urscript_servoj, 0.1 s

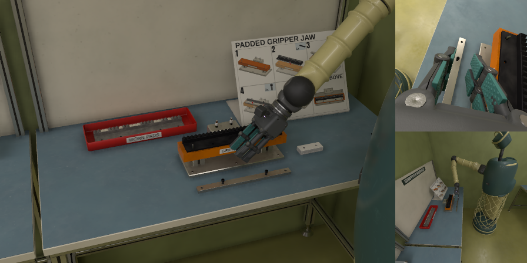R joints 125 62 21 132 24 13 61, 587 -222 119, 44 55 -71, 78 -62 0, 29. Torso joints 772. Camera 49 793 936, 47 -69 -55, -83 -56 -1
servoj([2.1740, 1.0795, 0.3663, 2.3086, 0.4243, 0.2242, 1.0564])
rq_move(190)
set_torso([0.772])

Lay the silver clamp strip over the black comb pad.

servoj([2.0603, 1.1057, 0.4396, 2.2856, 0.3738, 0.2374, 1.0544])
